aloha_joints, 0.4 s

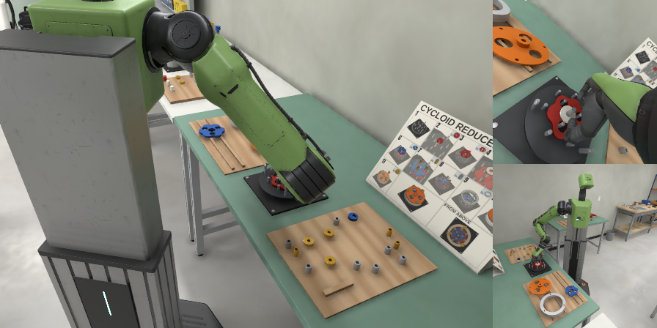R joints -34 47 129 -75 78, 308 -371 906, 0 -2 -100, 72 -69 2, 28, tips 16 17 107, 16 77 108, 6 43 74, -10 41 66. Torso joints 812. Base. Camera -635 -392 1570, 82 13 -56, 17 -99 2
[-0.598, 0.820, 2.250, -1.317, 1.356, 0.29, 0.016, 0.017, 0.107, 0.016, 0.077, 0.108, 0.006, 0.043, 0.074, -0.010, 0.041, 0.066, 0.812, 0.000, 0.000, 0.000]

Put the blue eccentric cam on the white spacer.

[-0.600, 0.841, 2.274, -1.343, 1.370, 0.30, 0.016, 0.016, 0.108, 0.016, 0.078, 0.109, 0.006, 0.043, 0.075, -0.010, 0.041, 0.066, 0.812, 0.000, 0.000, 0.000]
